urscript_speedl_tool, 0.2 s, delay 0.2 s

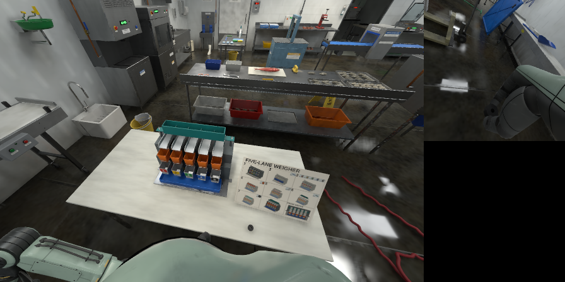R -588 691 -33, 0 100 0, -69 0 -72, 12, tips 20 33 149, 21 75 150, 9 54 76, -13 52 68. Base. Head -33 45. Camera 881, 0 71 71, 100 0 0

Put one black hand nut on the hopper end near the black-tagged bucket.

speedl(in_tool([-0.067, -0.172, -0.086, -0.26, 0.04, 0.28]), a=5)
rq_move(255)
set_thumb([0.000, 0.000, 0.000])
set_index([0.000, 0.000, 0.000])
set_middle([0.000, 0.000, 0.000])
set_ring([0.000, 0.000, 0.000])
set_base([0.000, 0.000, 0.00])
set_head([0.00, 0.00])
